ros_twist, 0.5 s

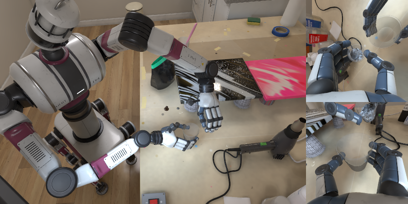R 625 243 67, 51 80 -31, 84 -54 0, 58, tips 0 -40 145, 23 37 147, 0 36 147, -23 35 147. L 680 283 148, 44 -42 -79, -77 27 -58, 35, tips 0 26 145, 23 -23 146, 0 -26 147, -23 -24 146. Camera 855 -186 861, -47 45 -76, 74 67 -6

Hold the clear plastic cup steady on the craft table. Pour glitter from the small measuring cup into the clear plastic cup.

right_twist: {linear: {x: 0.000, y: 0.000, z: 0.000}, angular: {x: 0.00, y: 0.00, z: 0.00}}
right_gripper: {position: 0.044}
right_thumb: {thumb_x: 0.000, thumb_y: 0.000, thumb_z: 0.000}
right_index: {index_x: 0.000, index_y: 0.000, index_z: 0.000}
right_middle: {middle_x: 0.000, middle_y: 0.000, middle_z: 0.000}
right_ring: {ring_x: 0.000, ring_y: 0.000, ring_z: 0.000}
left_twist: {linear: {x: -0.050, y: -0.040, z: 0.005}, angular: {x: 0.23, y: -0.31, z: -0.58}}
left_gripper: {position: 0.020}
left_thumb: {thumb_x: 0.000, thumb_y: 0.000, thumb_z: 0.000}
left_index: {index_x: 0.000, index_y: 0.000, index_z: 0.000}
left_middle: {middle_x: 0.000, middle_y: 0.000, middle_z: 0.000}
left_ring: {ring_x: 0.000, ring_y: 0.000, ring_z: 0.000}
